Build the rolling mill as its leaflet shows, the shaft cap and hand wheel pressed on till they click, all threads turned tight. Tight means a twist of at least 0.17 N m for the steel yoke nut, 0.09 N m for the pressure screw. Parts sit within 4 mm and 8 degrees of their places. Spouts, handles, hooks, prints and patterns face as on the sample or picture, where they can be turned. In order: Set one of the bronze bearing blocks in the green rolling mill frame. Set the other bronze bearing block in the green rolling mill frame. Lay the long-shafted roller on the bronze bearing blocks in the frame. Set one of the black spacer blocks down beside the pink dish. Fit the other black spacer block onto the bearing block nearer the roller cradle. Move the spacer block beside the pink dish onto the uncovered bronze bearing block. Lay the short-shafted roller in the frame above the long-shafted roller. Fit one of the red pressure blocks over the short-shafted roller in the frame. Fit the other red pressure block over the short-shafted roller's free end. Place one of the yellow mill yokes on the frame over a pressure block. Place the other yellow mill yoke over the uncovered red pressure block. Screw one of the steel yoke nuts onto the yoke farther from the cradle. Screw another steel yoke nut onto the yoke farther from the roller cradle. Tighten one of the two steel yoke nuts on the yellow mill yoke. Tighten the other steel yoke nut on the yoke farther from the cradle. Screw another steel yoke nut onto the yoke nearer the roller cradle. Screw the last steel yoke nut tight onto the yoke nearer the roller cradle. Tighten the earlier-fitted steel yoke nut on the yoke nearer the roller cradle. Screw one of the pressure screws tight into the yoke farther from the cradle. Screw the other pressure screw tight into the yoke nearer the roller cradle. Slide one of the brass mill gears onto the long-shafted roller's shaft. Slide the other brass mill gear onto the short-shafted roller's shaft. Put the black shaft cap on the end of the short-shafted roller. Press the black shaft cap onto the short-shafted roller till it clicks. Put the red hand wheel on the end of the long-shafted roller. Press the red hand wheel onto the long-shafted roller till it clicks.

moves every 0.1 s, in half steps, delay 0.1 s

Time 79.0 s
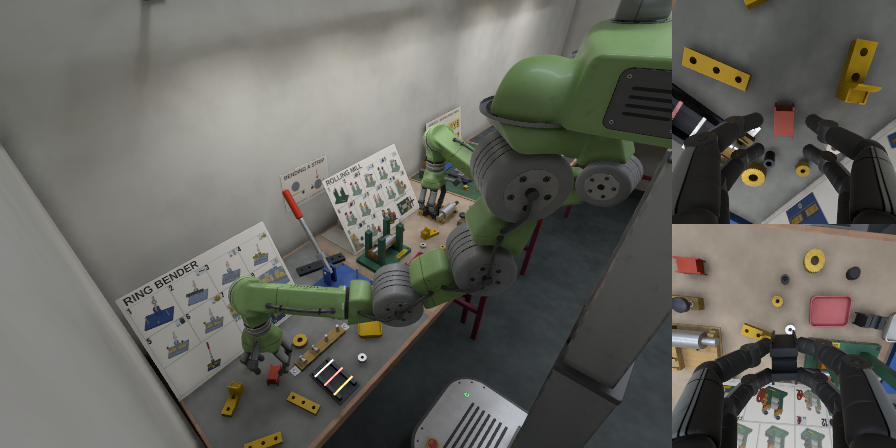C535 R570662500501600500437501422021t519482646i518519646m482519646r482482646e621619446 L445691373500600500400500508043t518529647i518471647m482471647r482529646e522626366

R402466494500510503500
R406474495500510503500
R415484495500510503500
R439498495
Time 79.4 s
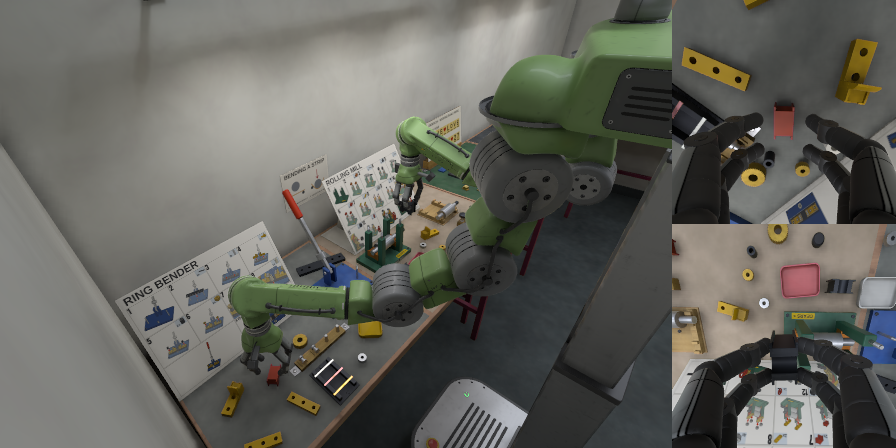C535 R549655499501600500432500427021t519482646i518519646m482519646r482482646e607612453 L445691373500600500400500508043t518529647i518471647m482471647r482529646e522626366

R465510497501504501500
R487510499
hold
hold
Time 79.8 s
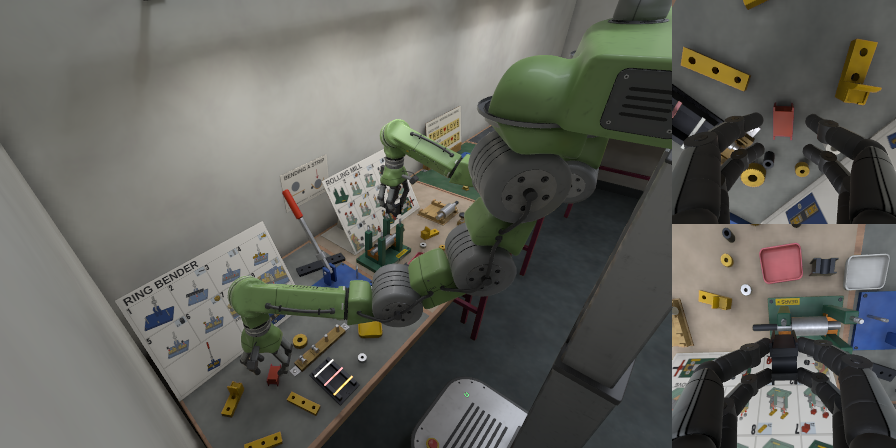C535 R538657498501600500429501430021t519482646i518519646m482519646r482482646e601610455 L445691373500600500400500508043t518529647i518471647m482471647r482529646e522626366

hold
R503498500
R503506500499498501500
R504520498
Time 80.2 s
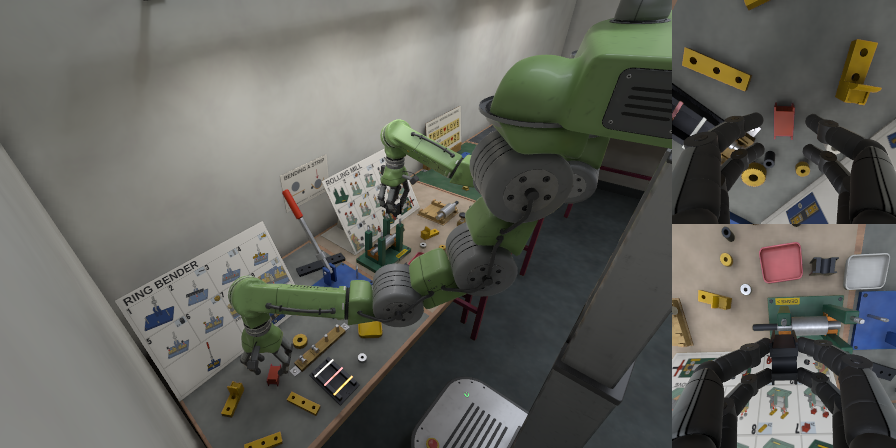C535 R539657498500600500429500430021t519482646i518519646m482519646r482482646e601611455 L445691373500600500400500508043t518529647i518471647m482471647r482529646e522626366

R506532497499498501500
R504534498
R503530500
R503526500
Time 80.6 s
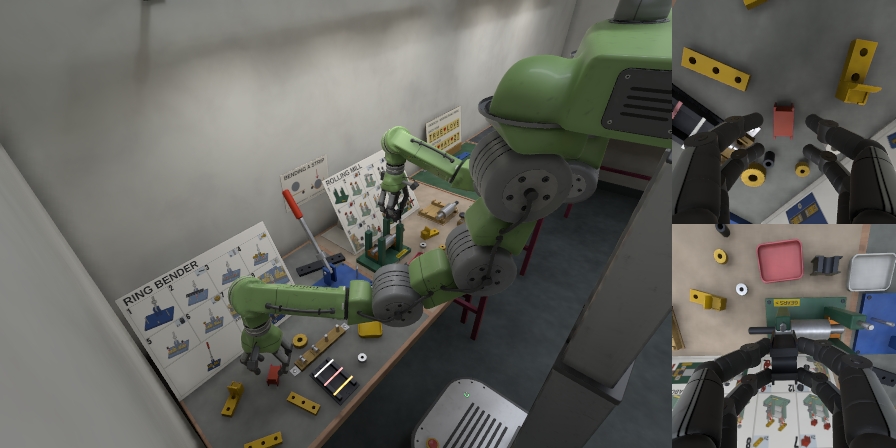C535 R539663498500600499430499429021t519482646i518519646m482519646r482482646e602614455 L445691373500600500400500508043t518529647i518471647m482471647r482529646e522626366

R503532500
R503546500
R503556500e501530499 Le497498500
R504558498
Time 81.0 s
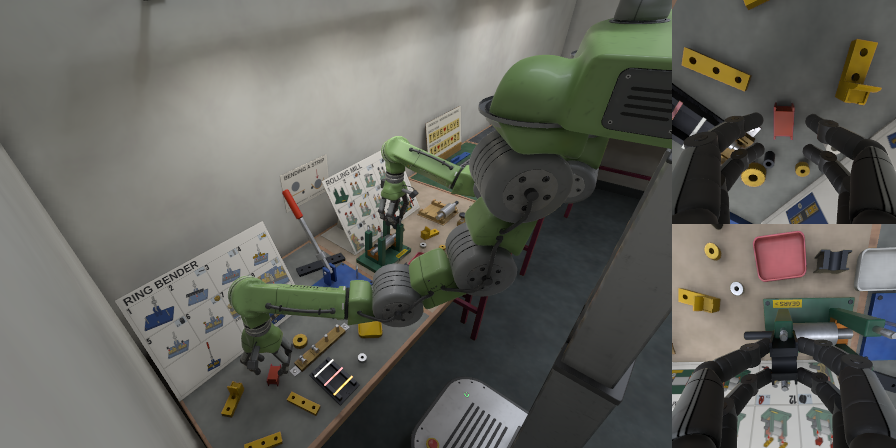C535 R539671498500600499430499429021t519482646i518519646m482519646r482482646e602617454 L445691373500600500400500508043t518529647i518471647m482471647r482529646e522626366

R506550500
R504532501
R504516501
R503504500
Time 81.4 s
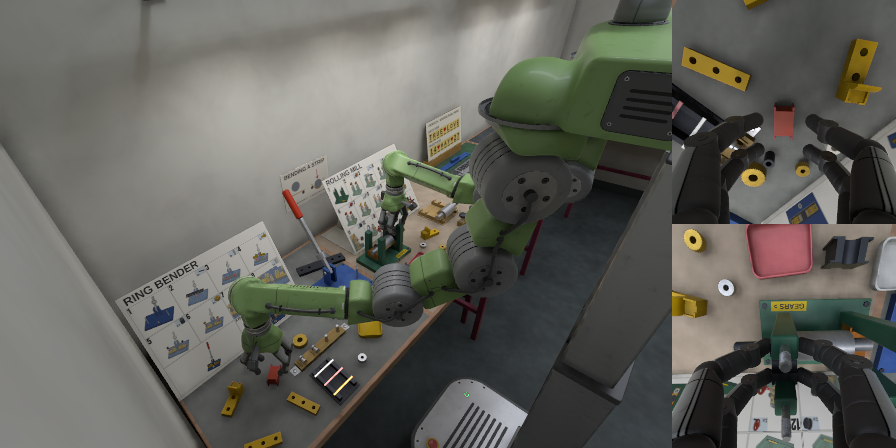C535 R539682498500600499430499429021t519482646i518519646m482519646r482482646e603622454 L445691373500600500400500508043t518529647i518471647m482471647r482529646e522625366

hold
hold
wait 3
R506496500
hold
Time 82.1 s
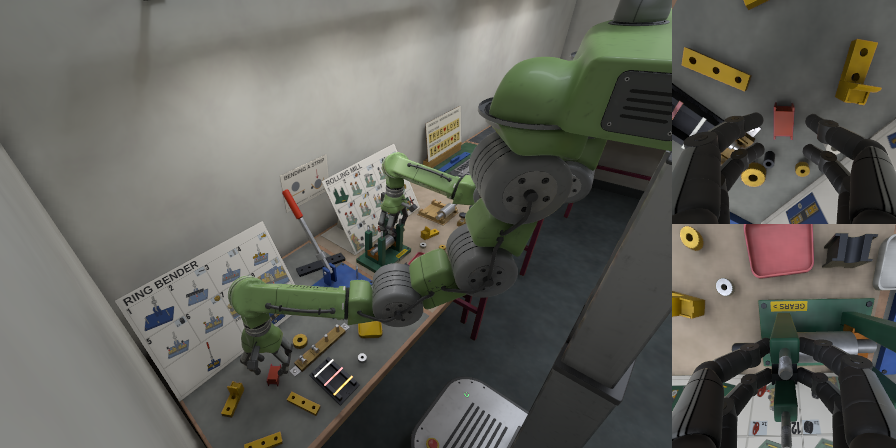C535 R539683498499600499430499429021t519482646i518519646m482519646r482482646e603622454 L445691373500600500400500508043t518529647i518471647m482471647r482529646e522625366

hold
R504498501
hold
R504500501t500515494i500477490m500477490r500522490
Rt500505498i500492497m500492497r500508497
Rt500499500i500501500m500501500r500499500
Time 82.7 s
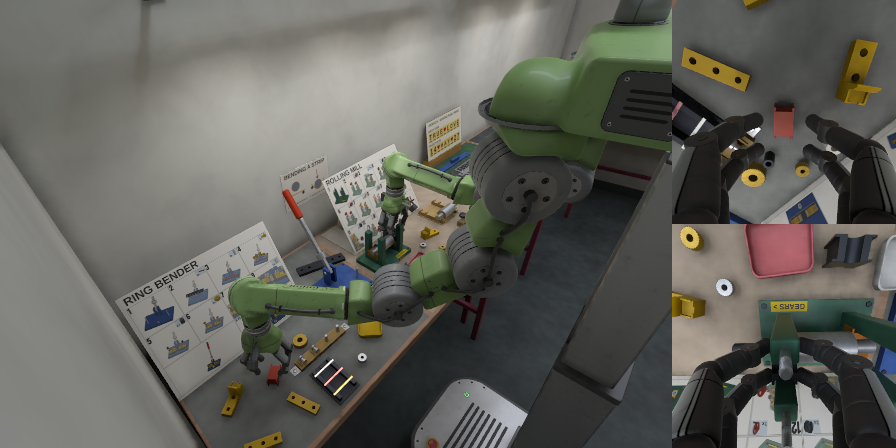C535 R539683498499600499430499429021t519482646i518519646m482519646r482482646e603622454 L445691373500600500400500508043t518529647i518471647m482471647r482529646e522625366

Rt500499500r500499500
Rt500498500i500501500m500501500r500498500
Rt500498500i500501500m500501500r500498500
Rt500494500i500505500m500505500r500494500
Rt500492501i500508500m500509500r500492501
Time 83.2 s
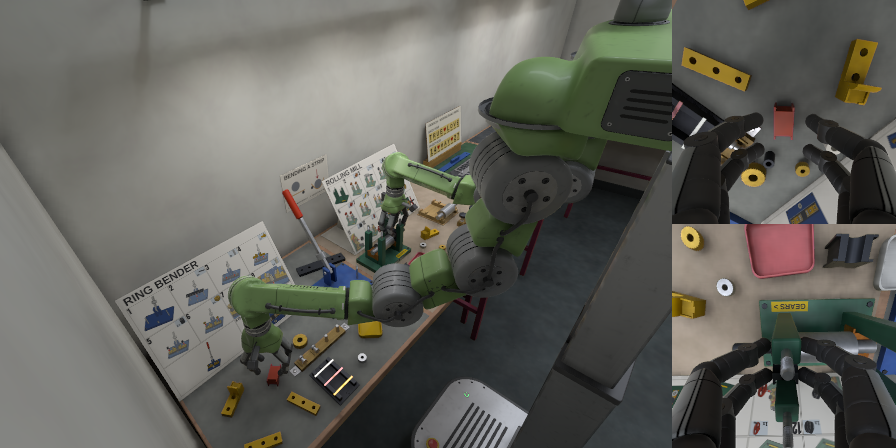C535 R539683498499600499430499429027t519479646i518522646m482522646r482479646e603622454 L445691373500600500400500508043t518529647i518471647m482471647r482529646e522625366

Rm500507500
Ri500504500
Rt500498500i500501500m500501500r500498500
hold
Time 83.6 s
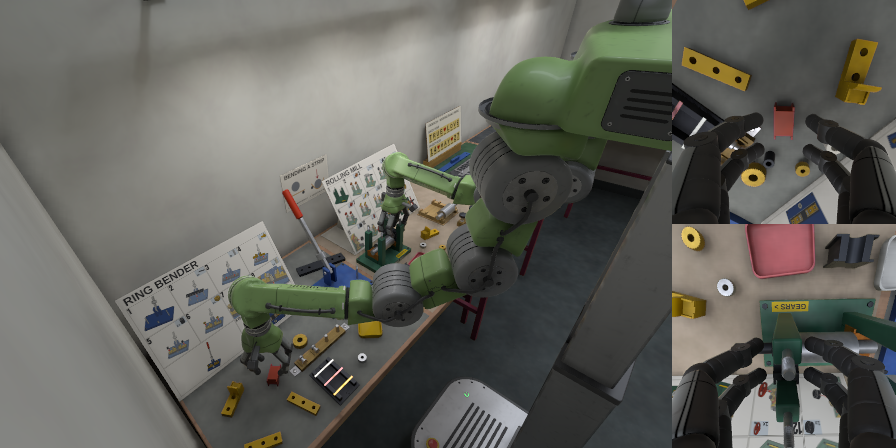C535 R539683498499600499430499429042t519471647i518530646m482530646r482472647e603622454 L445691373500600500400500508043t518529647i518471647m482471647r482529646e522625366

R503494500r500499500
R503478500
R503456500
R503430500
R504414496500498500500
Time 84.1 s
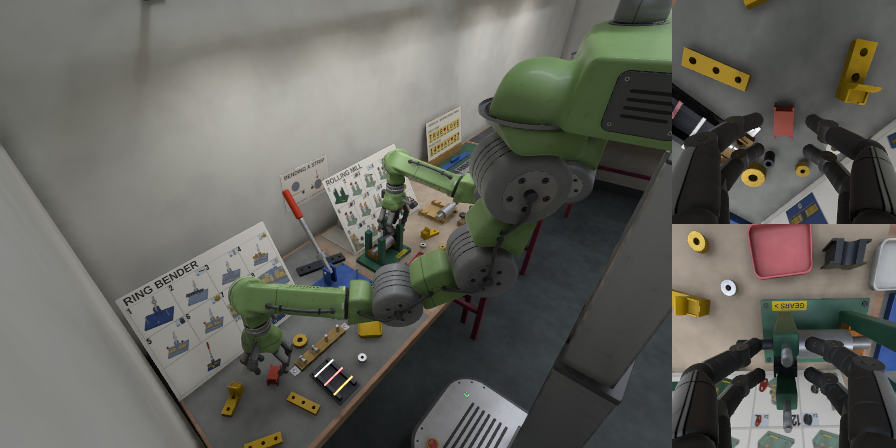C535 R539678498499600499430499429043t519471647i518530646m482530646r482471647e603621454 L445691373500600500400500508043t518529647i518471647m482471647r482529646e522625366

R505422483500488500500
R507444469500478500500
R508466456499468499500
R509482449499462499500
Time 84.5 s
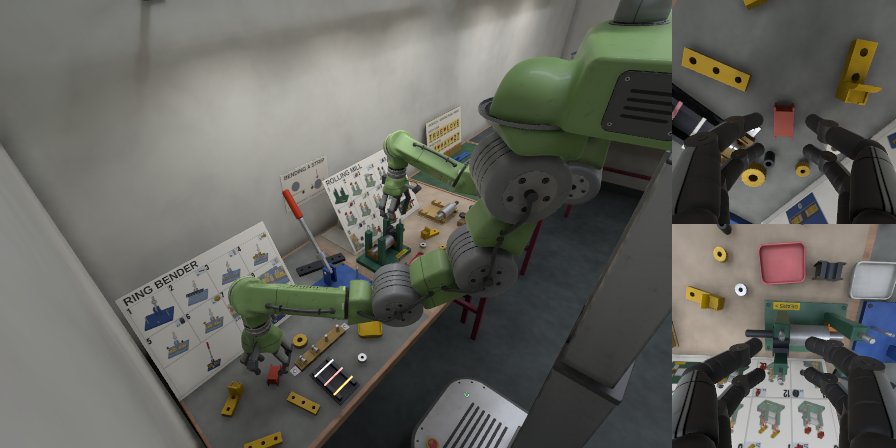C535 R540663495499600500436499423043t519471647i518530646m482530646r482471647e604616453 L445691373500600500400500508043t518529647i518471647m482471647r482529646e522625366

R509492446500462500500
R509500446500462500500
R509506446499460499500
R511512447499460499500
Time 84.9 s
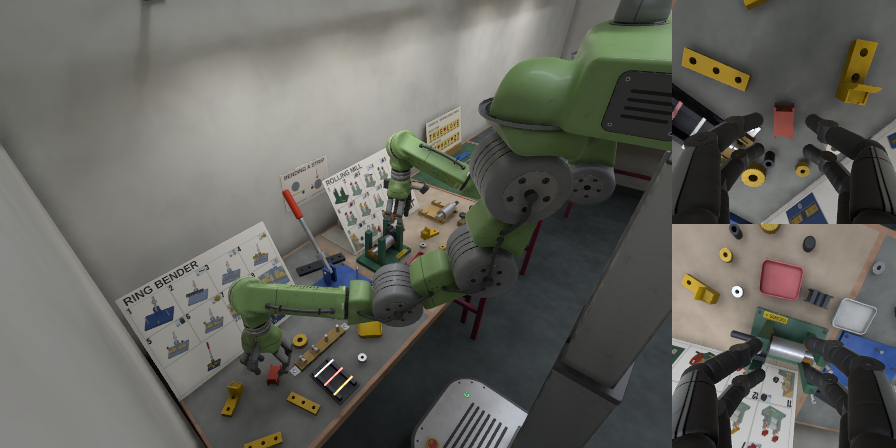C535 R541661484499600500460500408043t519471647i518530646m482530646r482471647e607617447 L445691373500600500400500508043t518529647i518471647m482471647r482529646e522625366

R511518447500462500500
R509526446500462500500
R509540446500462500500
R509554449500464500500
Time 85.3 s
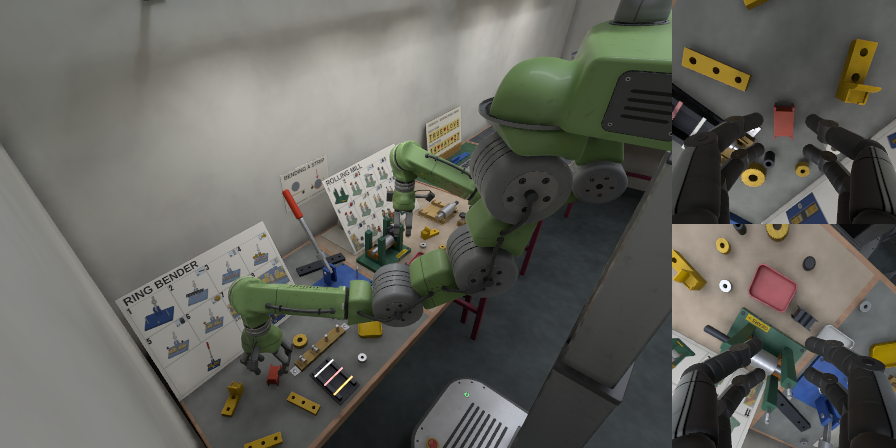C535 R543665472500600500488500401043t519471647i518530646m482530646r482471647e612620442 L445691373500600500400500508043t518529647i518471647m482471647r482529646e522625366

R508574459499470499500
R507584471499478501500
R504574484499488501500
R504554493500492500500
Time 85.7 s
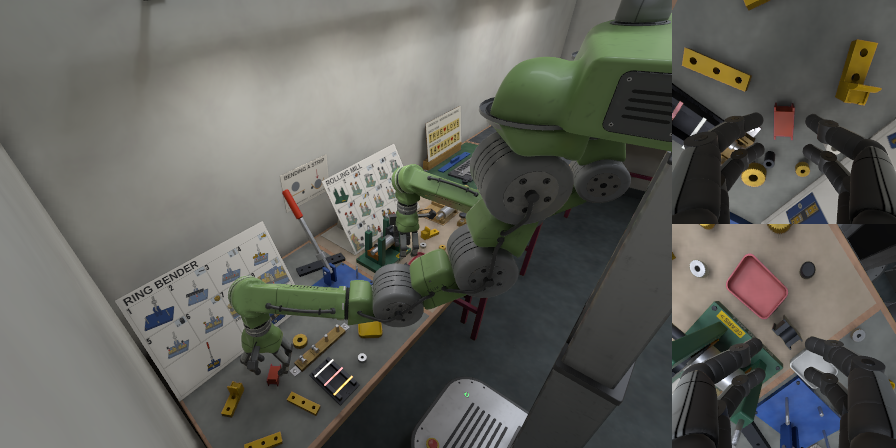C535 R544679463500600500510500401043t519471647i518530646m482530646r482471647e616627439 L445691373500600500400500508043t518529647i518471647m482471647r482529646e522625366

R503526497500480500500
R503508500500464503500
R503498500500448503500
R503498500500438500500
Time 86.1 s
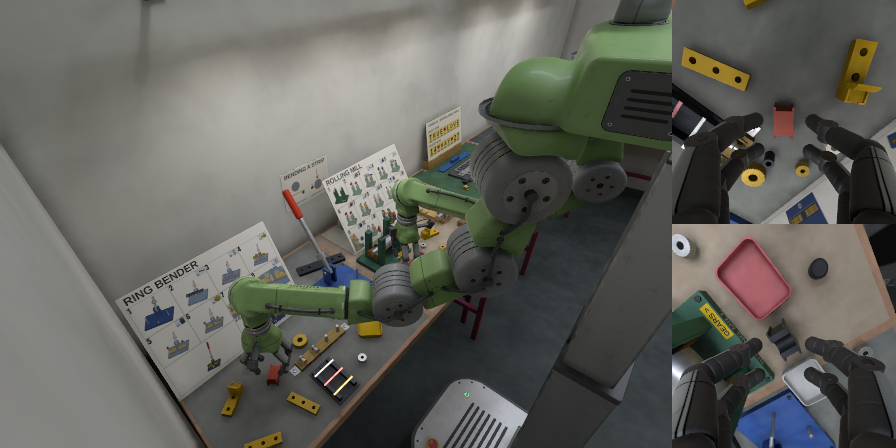C535 R544687462500600500526500403043t519471647i518530646m482530646r482471647e617630438 L445691373500600500400500508043t518529647i518471647m482471647r482529646e522625366

R503498500500442500500
R503500500500452500500
R501498501500472500500
hold
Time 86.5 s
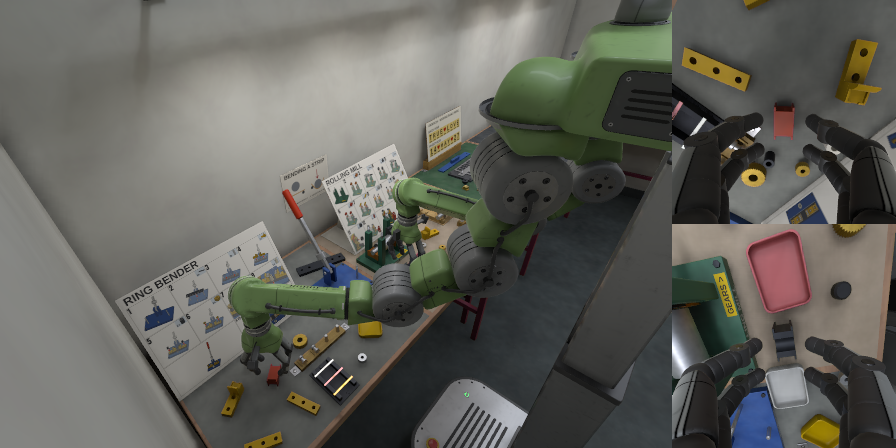C535 R544687462500600500562500422043t519471647i518530646m482530646r482471647e617631438 L445691373500600500400500508043t518529647i518471647m482471647r482529646e522625366

hold
hold
R507512498501496501500
R510524498501494501500
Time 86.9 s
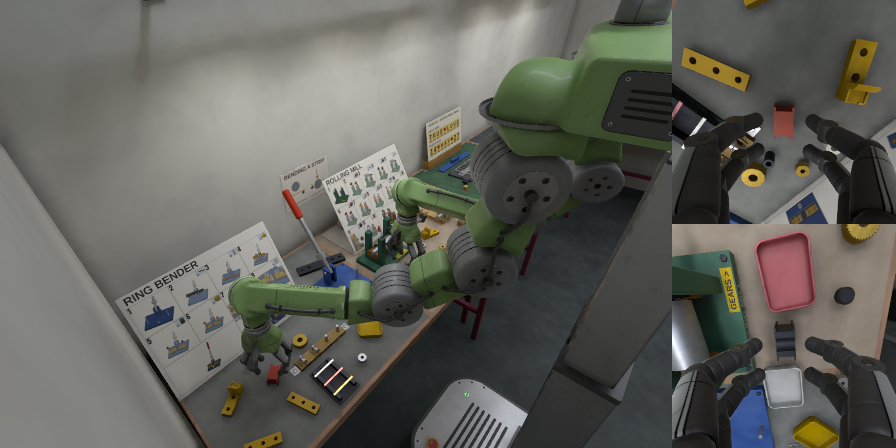C535 R544687462500600500565499424043t519471647i518530646m482530646r482471647e617631438 L445691373500600500400500508043t518529647i518471647m482471647r482529646e522625366

R508534500500494503500
R504538498
R503536500500498500500
R503530500
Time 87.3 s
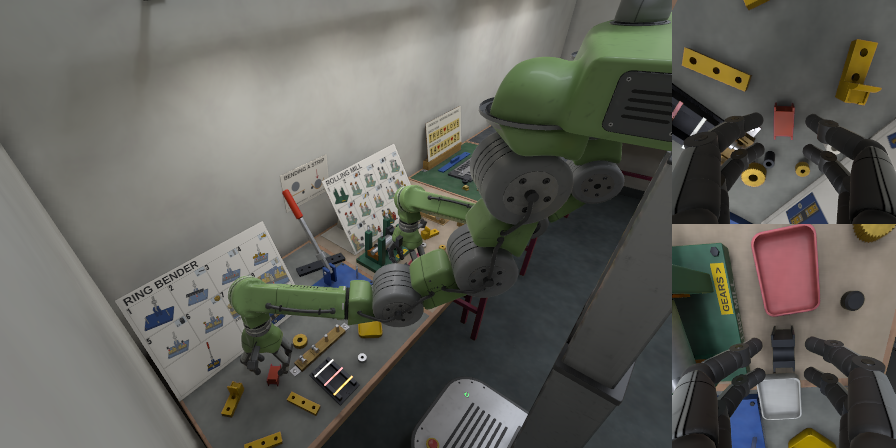C535 R545693462499600500568500427043t519471647i518530646m482530646r482471647e619633438 L445691373500600500400500508043t518529647i518471647m482471647r482529646e522625366

R503516500
R503504500
hold
hold
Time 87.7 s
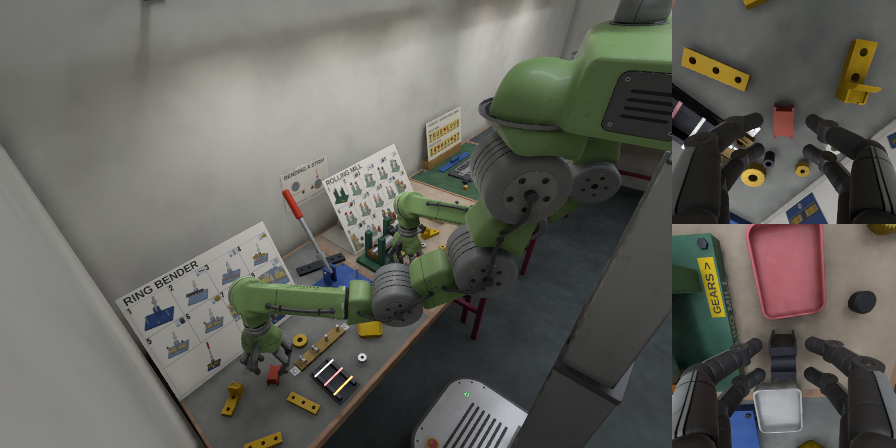C535 R545698462500600500569500427043t519471647i518530646m482530646r482471647e618634438 L445691373500600500400500508043t518529647i518471647m482471647r482529646e522625366

Rt500503500i500498500m500497500r500503500
Rt500508500i500492500m500492500r500509500
Rt500512500i500488500m500488500r500512500
Rt500511500i500488500m500488500r500511500
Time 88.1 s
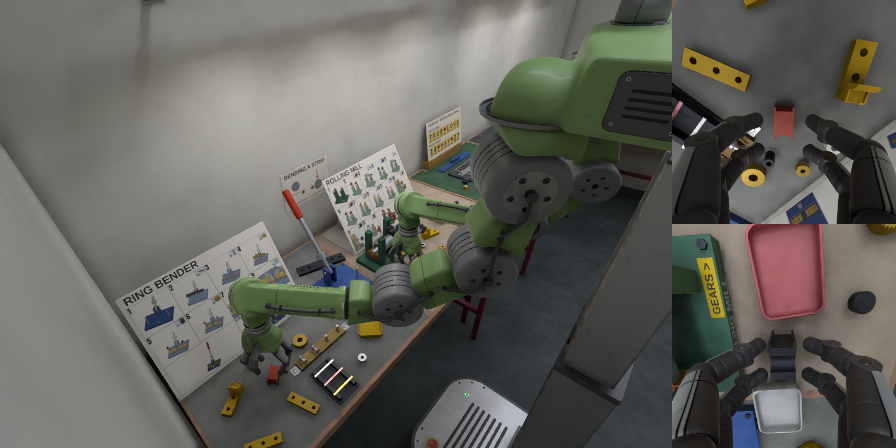C535 R545698462500600500569500427034t519476647i518526646m482525647r482476647e618634438 L445691373500600500400500508043t518529647i518471647m482471647r482529646e522625366

Rt500502500i500495500m500495500r500502500
Rt500504498i500495498m500495498r500506497
Rt500513495i500482493m500483493r500519492
Rt500521491i500472487m500472487r500531486
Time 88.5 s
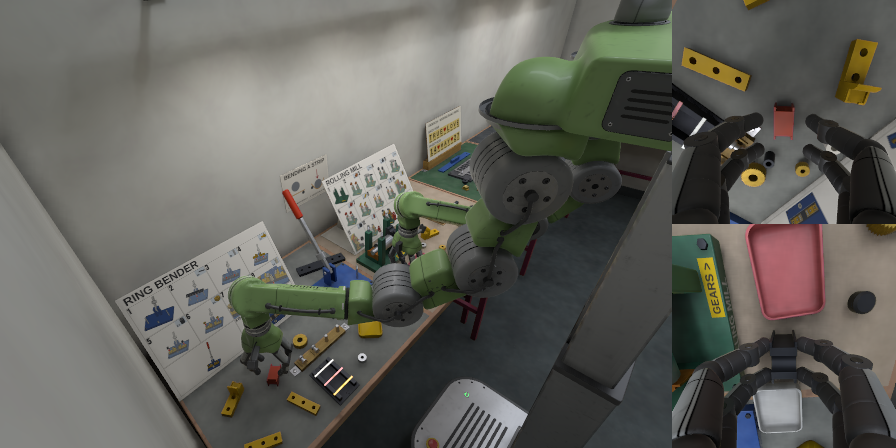C535 R545698462500600500569500427024t519480647i518520647m482520647r482480647e618634438 L445691373500600500400500508043t518529647i518471647m482471647r482529646e522625366

R501494501t500523489i500469484m500469484r500533483
R501476501r500532484
R500452500m500468484
R499424501500504500500t500521490
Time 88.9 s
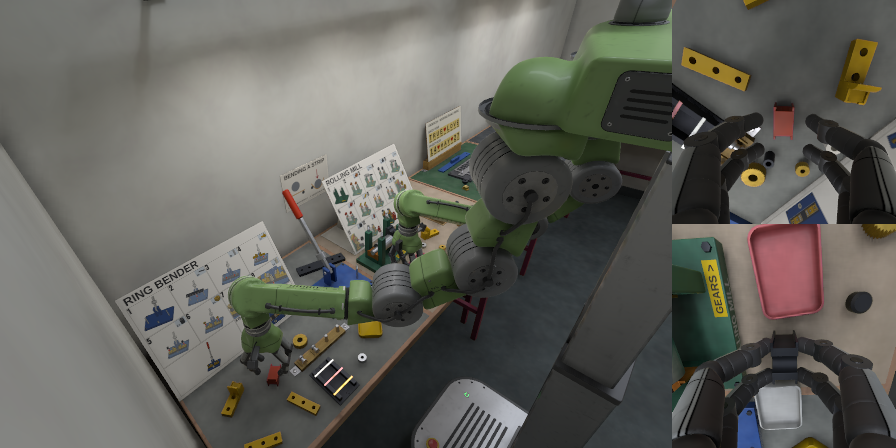C535 R545695462500600500569500427021t519482646i518519646m482519646r482482646e618634438 L445691373500600500400500508043t518529647i518471647m482471647r482529646e522625366

R497404503500508500500i500469484e485482505 Le499498501
R492392509500514500500
R485394513500522500500
R479404519500530500500
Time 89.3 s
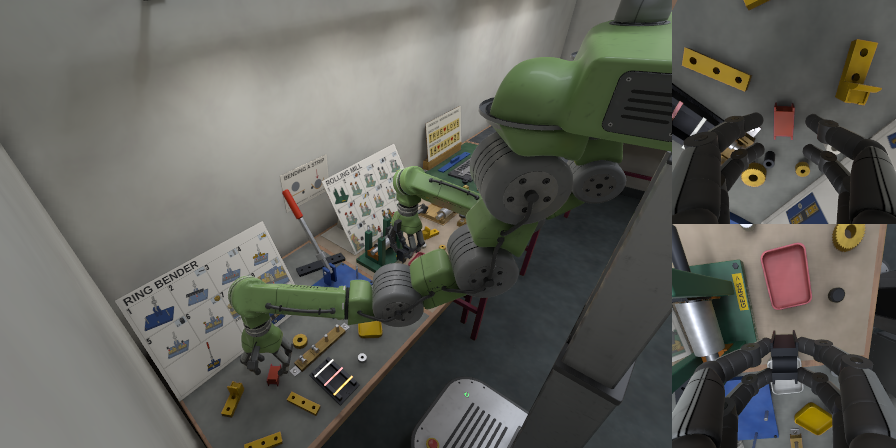C535 R543675463499600500563501422021t519482646i518519646m482519646r482482646e616630438 L445691373500600500400500508043t518529647i518471647m482471647r482529646e522625366

R474418522500534500500
R473432524499536499500
R473446524499538499500
R473458524500538500500
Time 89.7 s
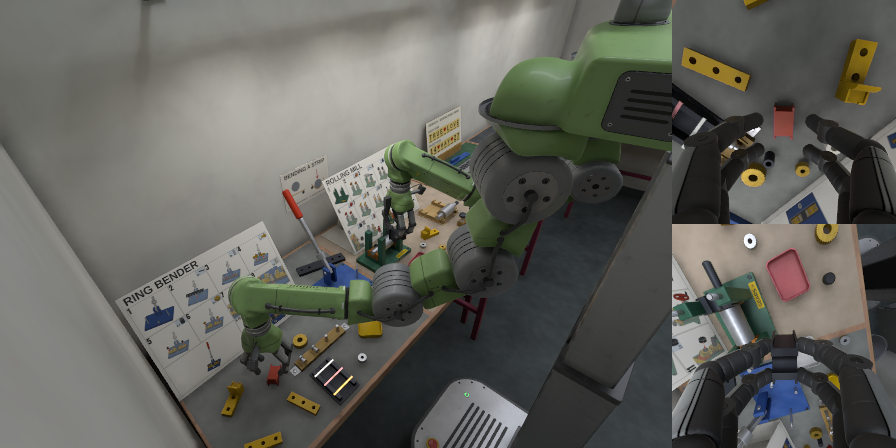C535 R537659468500600500541500409021t519482646i518519646m482519646r482482646e608620442 L445691373500600500400500508043t518529647i518471647m482471647r482529646e522625366

R470466524501538501500
R470474524500540503500
R471478522499540501500
R473486524500538500500
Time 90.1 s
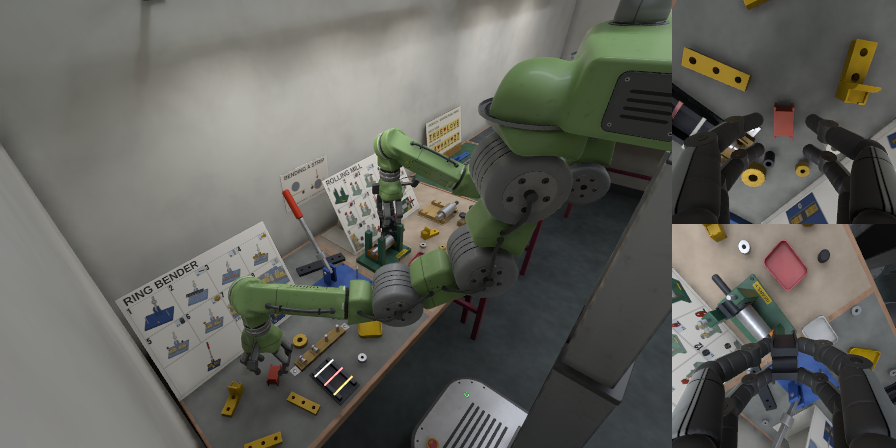C535 R530653473499600500513500401021t519482646i518519646m482519646r482482646e601613445 L445691373500600500400500508043t518529647i518471647m482471647r482529646e522625366

R473490524501538501500
R473500524501538501500
R475506521500536500500
R484516515499526501500
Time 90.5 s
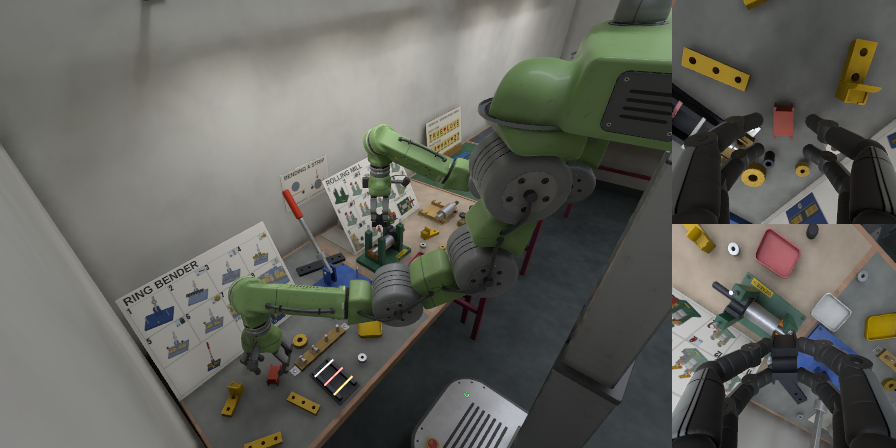C535 R524653478500600500485500401021t519482646i518519646m482519646r482482646e594609449 L445691373500600500400500508043t518529647i518471647m482471647r482529646e522625366

R492520509500520503500
R497514503501536501500
R501502501501558501500
R503496500500570500500
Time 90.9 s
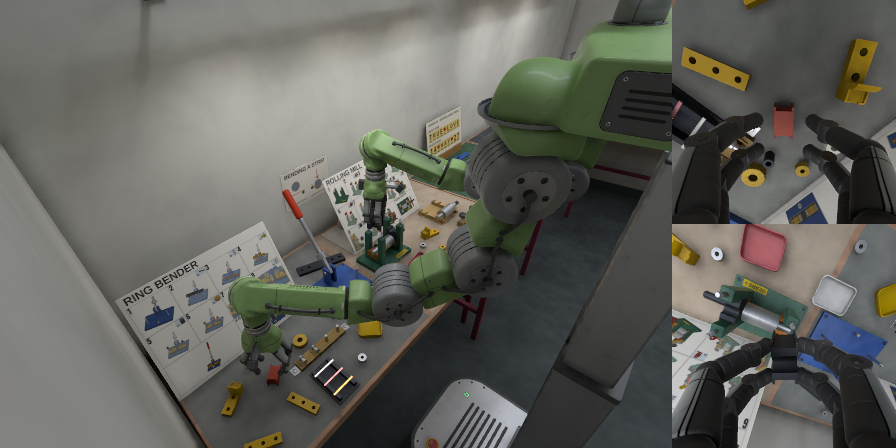C535 R521656480500600500461500408021t519482646i518519646m482519646r482482646e592609450 L445691373500600500400500508043t518529647i518471647m482471647r482529646e522625366

R504498498499566501500
R503498500500542500500
hold
R503494500
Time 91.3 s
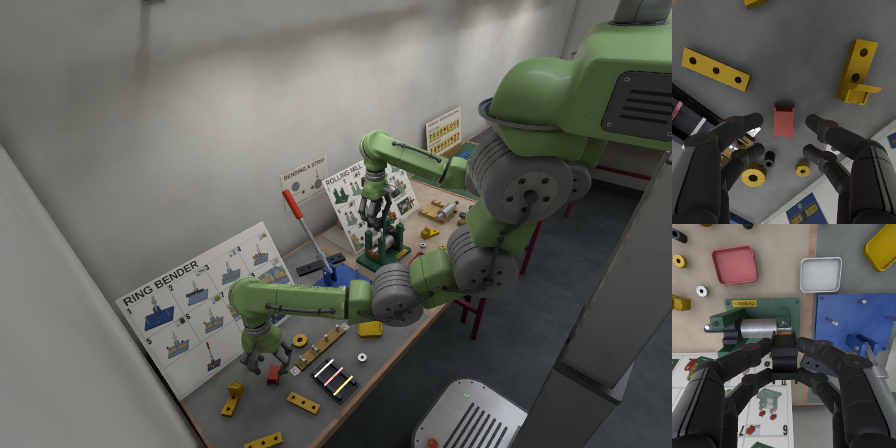C535 R521657480500600500429500430021t519482646i518519646m482519646r482482646e592606450 L445691373500600500400500508043t518529647i518471647m482471647r482529646e522625366

hold
R504500498
R504516498500498503500
R504532498
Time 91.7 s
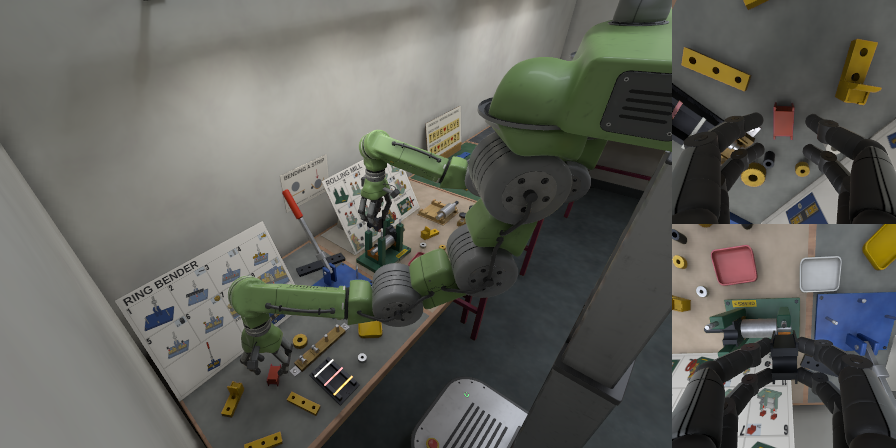C535 R521657480500600500429500429021t519482646i518519646m482519646r482482646e592606450 L445691373500600500400500508043t518529647i518471647m482471647r482529646e522625366

R504536501
R503534500
R503536500
R501544499
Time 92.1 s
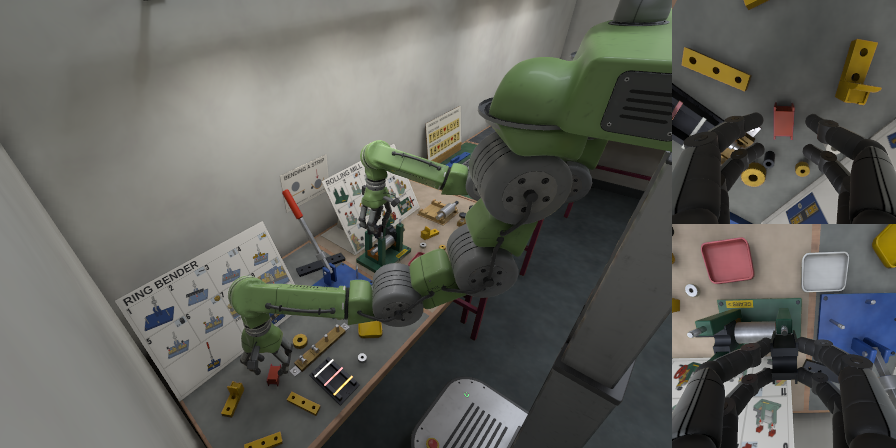C535 R521665480499600500430499429021t519482646i518519646m482519646r482482646e593610450 L445691373500600500400500508043t518529647i518471647m482471647r482529646e522625366

R503560500
R503568500
R504556498
R503534497
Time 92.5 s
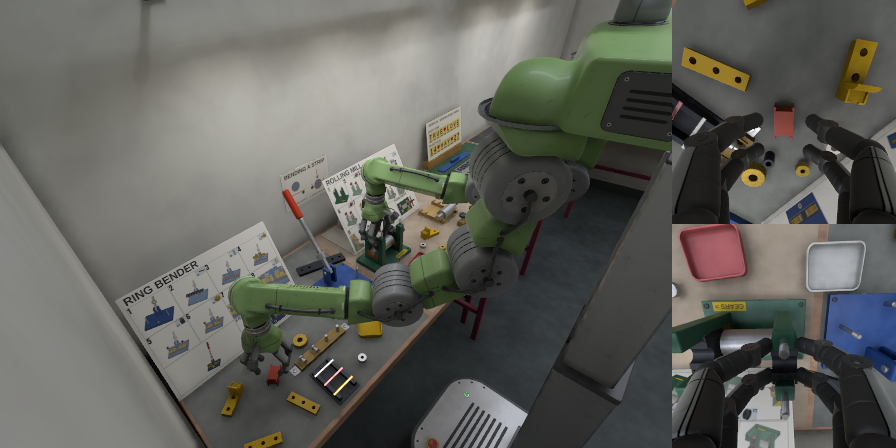C535 R521679480499600500430499429021t519482646i518519646m482519646r482482646e593615450 L445691373500600500400500508043t518529647i518471647m482471647r482529646e522625366

R501514499
hold
hold
hold
hold
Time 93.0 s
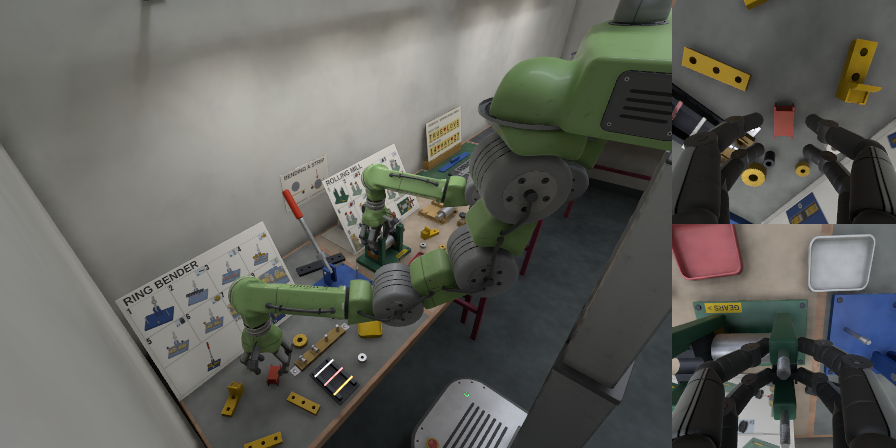C535 R521682480499600500430499429021t519482646i518519646m482519646r482482646e593617450 L445691373500600500400500508043t518529647i518471647m482471647r482529646e522625366

R503498500t500516493i500476489m500475489r500524490
Rt500506498i500491497m500491497r500509497
Rt500499500i500501500m500501500r500499500
Rt500499500i500501500m500501500r500499500
Rt500499500i500501500m500502500r500499500
Rt500498500i500502500m500502500r500499500
Rt500495500i500505500m500505500r500494500
Rt500488500i500511500m500510500r500488500
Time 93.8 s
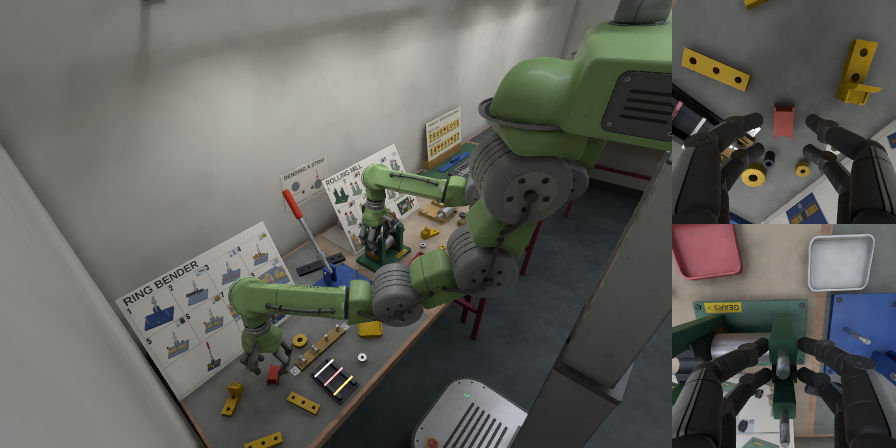C535 R521682480499600500430499429028t519479646i518522646m482522646r482479647e593617450 L445691373500600500400500508043t518529647i518471647m482471647r482529646e522625366

Rt500486500i500513500m500513500r500486500
hold
Ri500506500
Rm500503500
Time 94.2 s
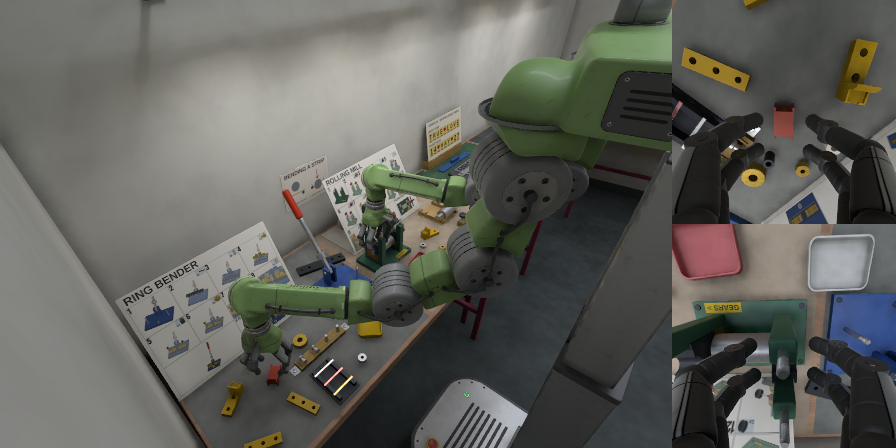C535 R521682480499600500430499429054t519465646i518535646m482534647r482465647e593617450 L445691373500600500400500508043t518529647i518471647m482471647r482529646e522625366

R503496500
R503478500
R504456498
R504428498
R509412503
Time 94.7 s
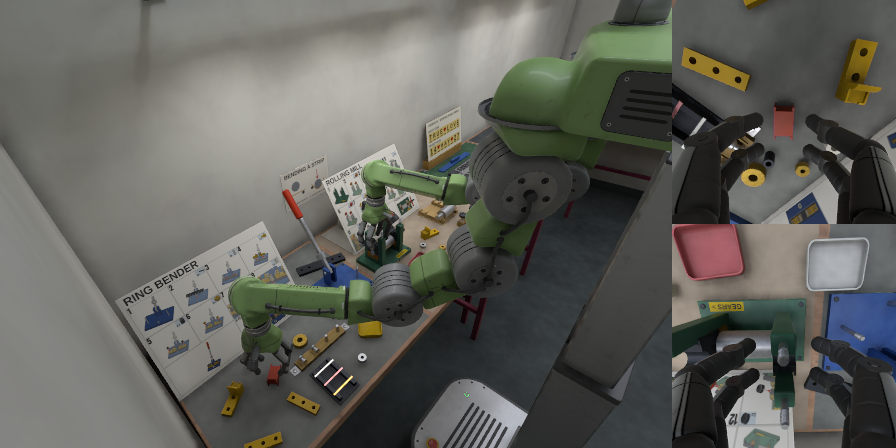C535 R521677480499600500430499429056t519464646i518536646m482536647r482464647e593615449 L445691373500600500400500508043t518529647i518471647m482471647r482529646e522625366

R522418518500510500500
R541440532499522499500
R555466543499530499500
R564484551499534499500
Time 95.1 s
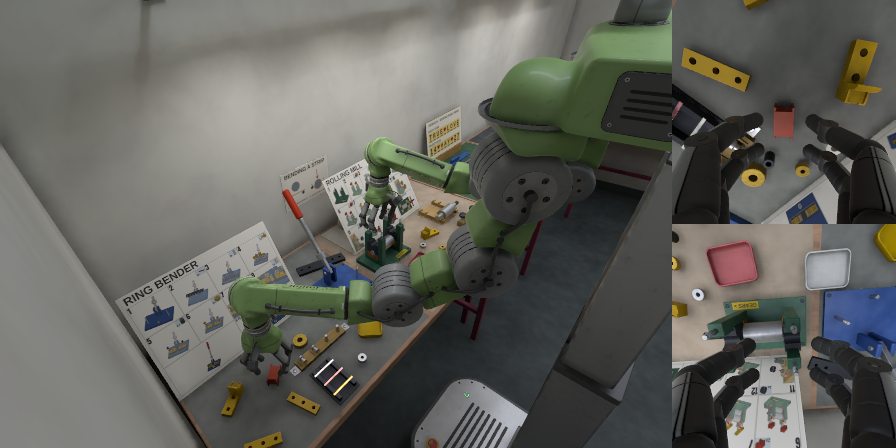C535 R525662483498600500425499434057t519464646i518536646m482536647r482464647e596609450 L445691373500600500400500508043t518529647i518471647m482471647r482529646e522625366

R569496555499536499500
R567502557499536499500
R567508554500534500500
R566510553501534499500
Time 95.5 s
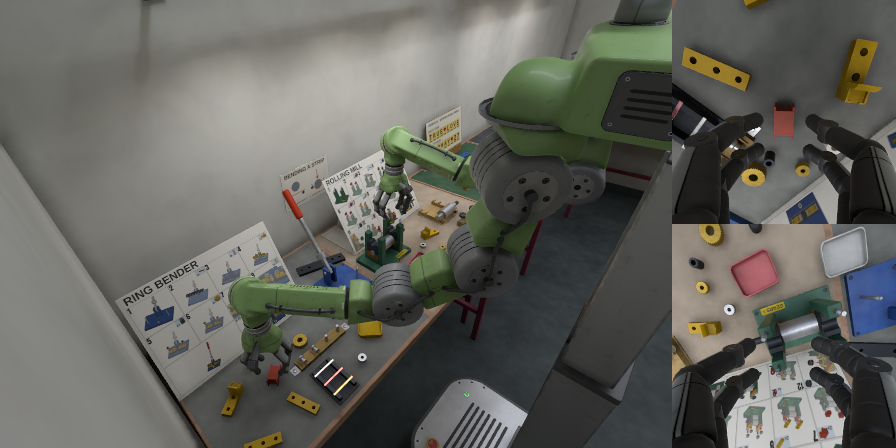C535 R539660494499600499410499456057t519464646i518536646m482536647r482464647e603609453 L445691373500600500400500508043t518529647i518471647m482471647r482529646e522625366

R567512554501536499500
R566514556500536500500
R566516553500536500500
R566518553500536500500
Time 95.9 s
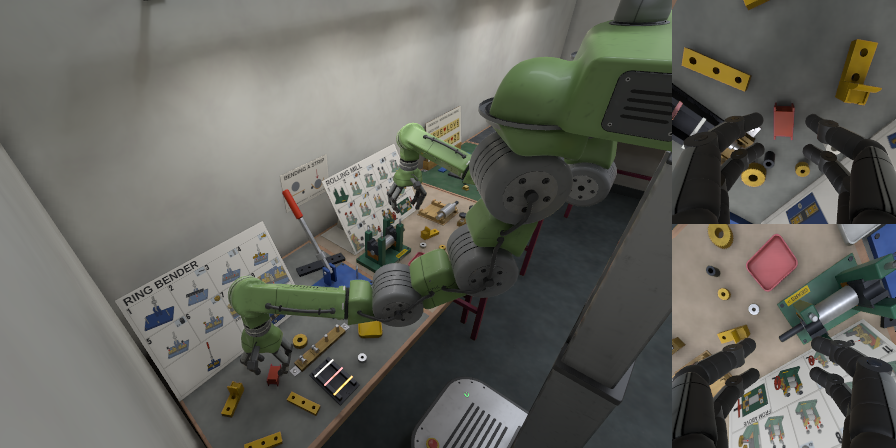C535 R552663506499600500402498481057t519464646i518536646m482536647r482464647e610610454 L445691373500600500400500508043t518529647i518471647m482471647r482529646e522625366

R567518554501536499500
R567520554500536497500
R566522553500534500500
R564522554500534500500
